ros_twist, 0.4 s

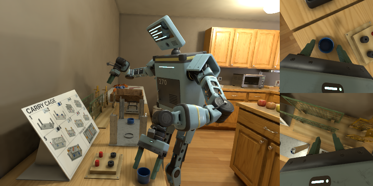R 433 -355 1123, 50 -1 -87, 0 -100 1, 40. L 585 473 887, 50 19 -85, 36 -93 0, 72. Base. Camera 872 890 1270, -51 -84 -17, -86 51 5

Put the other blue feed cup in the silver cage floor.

right_twist: {linear: {x: 0.000, y: 0.000, z: 0.000}, angular: {x: 0.00, y: 0.00, z: 0.00}}
right_gripper: {position: 0.040}
left_twist: {linear: {x: 0.003, y: 0.002, z: -0.014}, angular: {x: 0.00, y: 0.00, z: 0.00}}
left_gripper: {position: 0.072}
cmd_vel: {linear: {x: 0.000, y: 0.000}, angular: {z: 0.000}}
